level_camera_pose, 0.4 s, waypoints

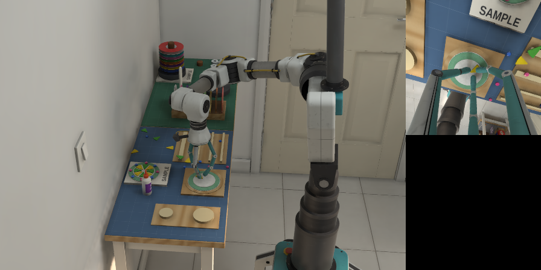R -5 1305 1690, 4 100 -5, 31 4 95, 15, tips 0 -14 200, 12 7 200, -12 7 200. Base. Camera 2099, 0 56 83, 100 0 0
R499826673504600495531504595015t500500500i500500500m500500500 B500500500

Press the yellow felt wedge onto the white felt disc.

R500828672507600493532504595016
